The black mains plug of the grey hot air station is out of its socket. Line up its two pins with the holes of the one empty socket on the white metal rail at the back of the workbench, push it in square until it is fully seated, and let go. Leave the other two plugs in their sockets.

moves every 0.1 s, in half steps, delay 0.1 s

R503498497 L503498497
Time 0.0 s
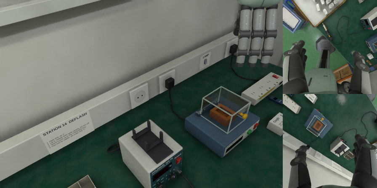C540 R554558358499600500486500401126t500425645i523574647m500574647r477574647e619490319 L519542243499600500514500599126t500576645i523426647m500426647r477426647e581485183

hold
R504502505501504502500
R504508515503508503500
R508516528507512505500
R508524538508518506500
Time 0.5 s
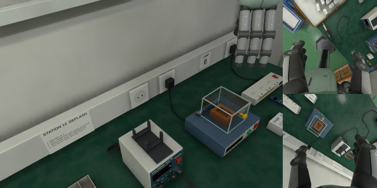C540 R555560361498600501482501402126t500425645i523574647m500574647r477574647e621492322 L519541243499600500514500599126t500576645i523426647m500426647r477426647e581485183

R509532545509524511500
R506538550510528512500
R499544555511532517500
R491550557511538522500e535560557
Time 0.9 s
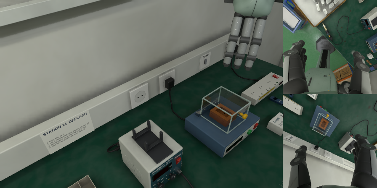C540 R555568372491599509464505407126t500425645i523574647m500574647r477574647e628499331 L519541243499600500514500599126t500576645i523426647m500426647r477426647e581485183

R481554552511540525500e535570560
R472556550510544531500e530576558
R459554545507546536500e528584555
R447550534505548540500e520592551
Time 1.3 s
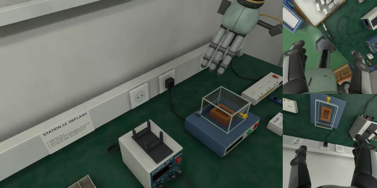C540 R549580384476595521436500424126t500425645i523574647m500574647r477574647e636516343 L519541243499600500514500599126t500576645i523426647m500426647r477426647e581484183

R435544526503550544500e511598548
R426534515500550550500e506600542
R421526506495550554500e497602537
R420514494491548555500e490598529
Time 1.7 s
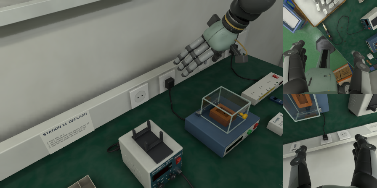C540 R533590389455583533416474452126t500425645i523574647m500574647r477574647e637537352 L519542243499600500514500599126t500576645i523426647m500426647r477426647e581485183

R417502486487546556500e482596523
R422490479484544555500e474590516
R428484474483542554500e471588509
R436476470481536552500e467574504
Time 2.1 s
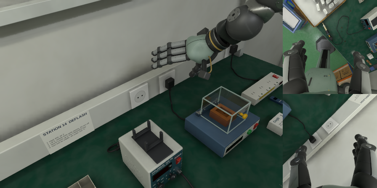C540 R515589386438565544424436486126t500425645i523574647m500574647r477574647e632557356 L519542243499600500514500599126t500576645i523426647m500426647r477426647e581484183

R443472469480532548500e466564503
R453472469482526541500e465554498
R461474472484522537500
R472476476488518529500
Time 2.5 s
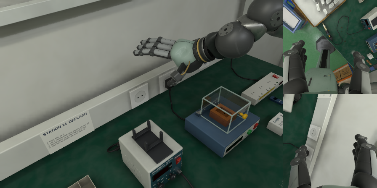C540 R502584380429549550450415513126t500425645i523574647m500574647r477574647e624569356 L519542243499600500514500599126t500576645i523426647m500426647r477426647e581485183

R482480481490514522500
R490486488493508514500
R496492493498504507500
R500494494500500503500
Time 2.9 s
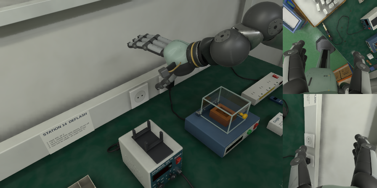C540 R498580377427543554464410523126t500425645i523574647m500574647r477574647e621573356 L519541243499600500514500599126t500576645i523426647m500426647r477426647e581485183

hold
hold
hold
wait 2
R505496496
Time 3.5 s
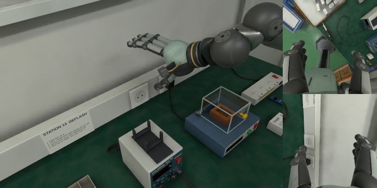C540 R498580377427542553464409523126t500425645i523574647m500574647r477574647e621573356 L519542243499600500514500599126t500576645i523426647m500426647r477426647e581485183

R505494496
hold
hold
hold
R490506498495510504500t500503500i500497500m500497500r500497500
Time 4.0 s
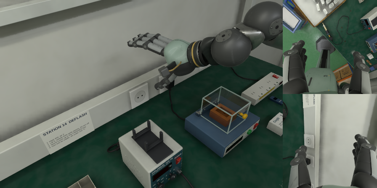C540 R498580377427542553464410523126t500425645i523574647m500574647r477574647e621573356 L519542243499600500514500599126t500576645i523426647m500426647r477426647e581485183

R477516498491522511500t500507500i500493500m500493500r500493500
R462530495484534516500t500510500i500490500m500490500r500490500 L500500497
R454536492479542518500t500511500i500490500m500490500r500490500
R450542487473548520500t500509500i500490500m500490500r500490500
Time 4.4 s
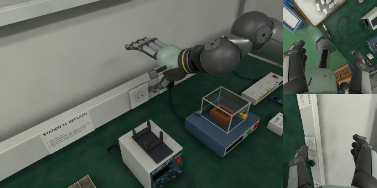C540 R492585377434542562477410537115t500432645i523565647m500565647r477565647e606586350 L519542243499600500514500599126t500576645i523426647m500426647r477426647e581485183

R450548484470552523500t500507500i500489500m500489500r500489500
R455550480466550521500t500506500i500489500m500489500r500489500
R461552478457548518500t500506499i500489499m500489499r500489499
R466554479449544514500t500507499i500489499m500489499r500489499
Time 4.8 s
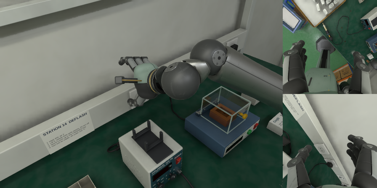C540 R481595374452551572509422562094t500441646i523553647m500553647r477553647e583598336 L519542243499600500514500599126t500576645i523426647m500426647r477426647e581485183

R472552479447540511500t500507499i500489500m500489500r500489500
R478552480443534506500t500508499i500495500m500495500r500495500
R480552483437530503500t500509499i500494500m500494500r500494500
R483552486436528502500t500510500i500495500m500495500r500495500
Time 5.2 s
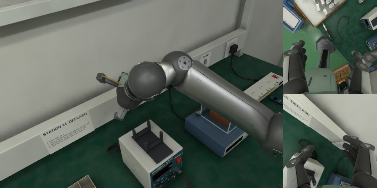C540 R475608370467577555534456583076t500448645i523542646m500542646r477542646e567599320 L519542243499600500514500599126t500576645i523426647m500426647r477426647e581485183

R487550488438526500500t500511500
R488550489440524500500t500504500e467436499
R489546491448522500500t500516498i500490499m500490499r500490499
R493536495459518501500t500501500i500499500m500499500r500499500
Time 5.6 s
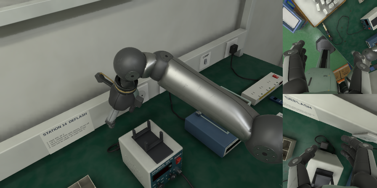C540 R471620367475595519551496586063t500457645i523538647m500538647r477538647e559587319 L519542243499600500514500599126t500576645i523426647m500426647r477426647e581484183

R497526497472516500500t500505500i500499500m500499500r500499500
R500512497484510500500t500497501i500504501m500504501r500504501
Ri500503500m500503500r500503500
R503498497
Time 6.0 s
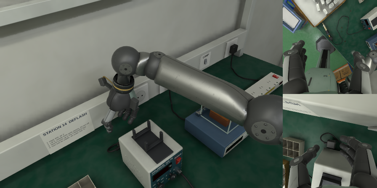C540 R470625367476597503559512580057t500462645i523536647m500536647r477536647e558581321 L519542243499600500514500599126t500576645i523426647m500426647r477426647e581484183

hold
hold
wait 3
R506496495
hold
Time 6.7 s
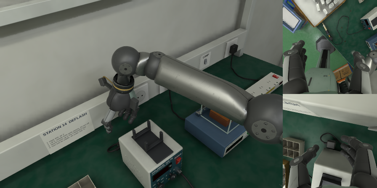C540 R470625367476597503559512580059t500461645i523538646m500538646r477538646e559582320 L519542243499600500514500599126t500576645i523426647m500426647r477426647e581484183

hold
hold
R502512493499498496500
R502528490498498491500
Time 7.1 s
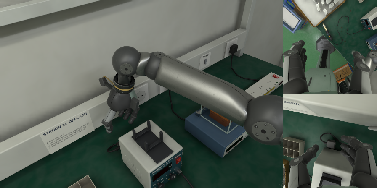C540 R470625367476597503559512580059t500461645i523538646m500538646r477538646e558581321 L519542243499600500514500599126t500576645i523426647m500426647r477426647e581484183

R507544489498498488500
R510552487499496490500
R514554483499498493500
R519550482499498496500
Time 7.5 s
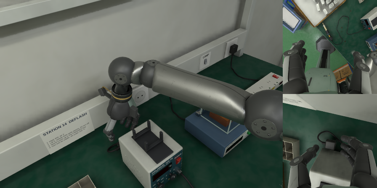C540 R471636365484599501558508581059t500461645i523538646m500538646r477538646e558580320 L519542243499600500514500599126t500576645i523426647m500426647r477426647e581484183

R516536484500498497500
R512520490
R508506494
hold
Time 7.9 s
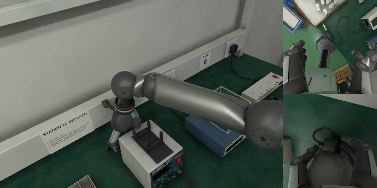C540 R474644363486599501557507582059t500461645i523538646m500538646r477538646e559586319 L519542243499600500514500599126t500576645i523426647m500426647r477426647e581484183

hold
hold
R503498497t500504500i500497500m500497500r500497500
R502500496t500507500i500493500m500493500r500493500
Rt500510500i500490500m500490500r500490500
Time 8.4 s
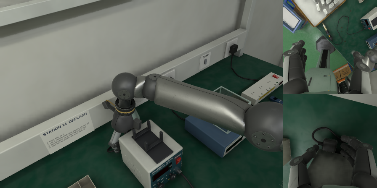C540 R473644363486599501557507582057t500462645i523537646m500537646r477537646e559585319 L519542243499600500514500599126t500576645i523426647m500426647r477426647e581484183

R505498496t500512500i500488500m500488500r500488500
R505498496t500502500i500499500m500499500r500499500
Rt500510497i500495499m500495499r500495499
Rt500519494i500491498m500490498r500491498
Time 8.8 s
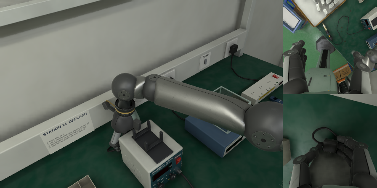C540 R473644363486599501557507582041t500469645i523528646m500529647r477528646e559585319 L519542243499600500514500599126t500576645i523426647m500426647r477426647e581484183

Rt500525491i500487497m500486497r500487497
hold
R506494498t500521492i500493498m500484496r500490497
R506484500t500521493
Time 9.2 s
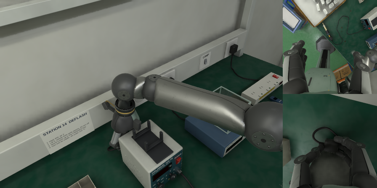C540 R473644363486599501557507582036t500476643i523519644m500530647r477524646e559585319 L519542243499600500514500599126t500576645i523426647m500426647r477426647e581484183

R507470502500502500500e500484506
R516452510500504500500r500489497e503484510
R530444520500506500500
R545450535500510500500
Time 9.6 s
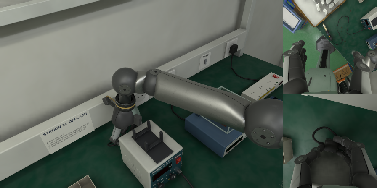C540 R475637365486599501559507581036t500476644i523518644m500530647r477524646e560584321 L519542243499600500514500599126t500576645i523426647m500426647r477426647e581484183

R561464548500514500500
R571480553500516500500
R574492550500518500500
R577498548502518499500
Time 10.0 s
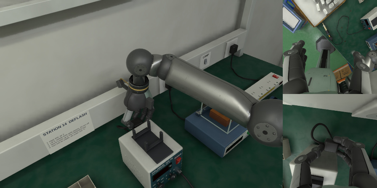C540 R488632376486599503567508574036t500476644i523518644m500530647r477524646e565590324 L519542243499600500514500599126t500576645i523426647m500426647r477426647e581484183

R579502544502516499500
R579510538500516500500
R575520534499516498500e528530508
R559534524500512497500e527526511
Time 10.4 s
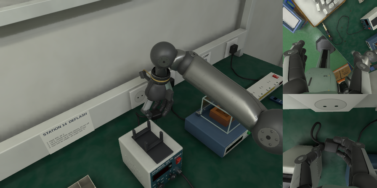C540 R505634386486599504576508564036t500476644i523518644m500530647r477524646e570599325 L519542243499600500514500599126t500576645i523426647m500426647r477426647e581484183

R543544514502506499500e528526508
R524540503502502499500
R510526499
R505512496
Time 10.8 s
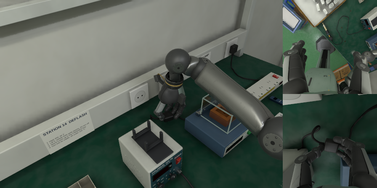C540 R512643389487599505579508561036t500476644i523518644m500530647r477524646e575604325 L519542243499600500514500599126t500576645i523426647m500426647r477426647e581484183

hold
hold
hold
R502500499
R502504499
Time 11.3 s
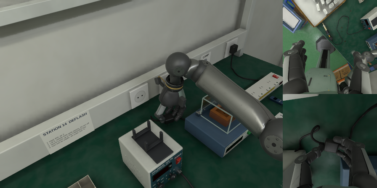C540 R512644389487599505579507561036t500476644i523518644m500530647r477524646e575604325 L519542243499600500514500599126t500576645i523426647m500426647r477426647e581484183

hold
hold
Ri500496499m500483496
R502498496t500512496i500502501m500489498r500495499
Rt500495500i500514502m500501499r500507500
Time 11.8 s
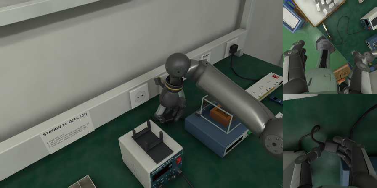C540 R512645389487599505579507561036t500476644i523518644m500530647r477525646e575604325 L519542243499600500514500599126t500576645i523426647m500426647r477426647e581484183

R502500496t500483501i500522502m500510499r500515500
R502498496t500480501i500523501m500511499r500516500
R502496496t500479501i500515500m500510500
R502488496t500483500i500506500m500505500r500506500
